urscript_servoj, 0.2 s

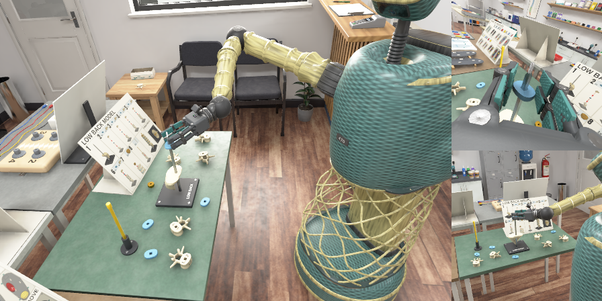R joints 118 64 55 129 4 46 101, 781 -229 273, 95 25 -18, 25 -97 0, 41. Torso joints 525. Base. Camera 885 669 860, -26 -76 -60, -92 38 -8
servoj([2.0613, 1.1166, 0.9623, 2.2562, 0.0692, 0.7959, 1.7547])
rq_move(162)
set_torso([0.525])
set_base([0.000, 0.000, 0.0000])

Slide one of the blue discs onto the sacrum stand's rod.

servoj([1.9465, 1.1121, 0.9649, 2.2450, -0.0776, 0.8172, 1.8310])
rq_move(173)
set_base([0.000, 0.000, -0.0002])
